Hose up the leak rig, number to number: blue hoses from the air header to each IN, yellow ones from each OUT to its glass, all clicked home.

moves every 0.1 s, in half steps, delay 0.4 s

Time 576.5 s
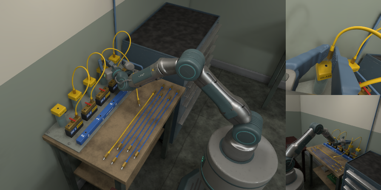C544 R446720544441500581581499559013e554662460

hold
R504506498
hold
hold
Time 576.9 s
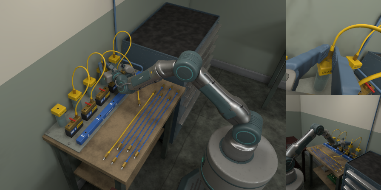C544 R446724544441499581581498559013e552665461

R504516498498500496500
R503524500496500495500
R503532500
R503534500494500495500
R503542500
R501548498
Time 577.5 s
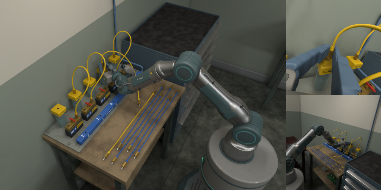C544 R446725544441500581581498559013e551665461

R501548498
hold
hold
R501536498
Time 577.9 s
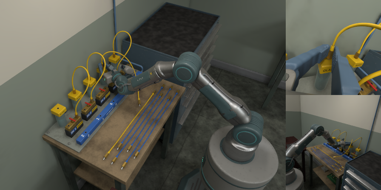C544 R446726544441500581581499559013e551666461

R502524497497500493500
R502510497501500496500
R502500497
R502492497501500498500
R504490498503500500500
hold
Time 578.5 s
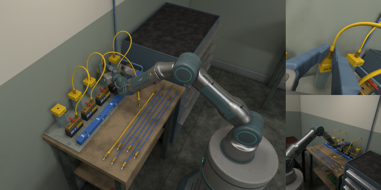C544 R446727544442500581581499558013e550667462

hold
R504490498502500501517
hold
hold
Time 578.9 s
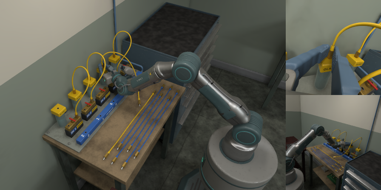C544 R446727544442500581581498558013e551666461

hold
R505502494
R523498467
R548490436500502497500
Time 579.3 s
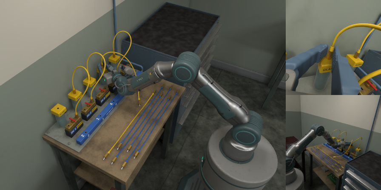C544 R446726544442499581581498558027e551666461

R570482410496510492500
R582478402489522485500
R584490407481534478500
R584504420473542472500
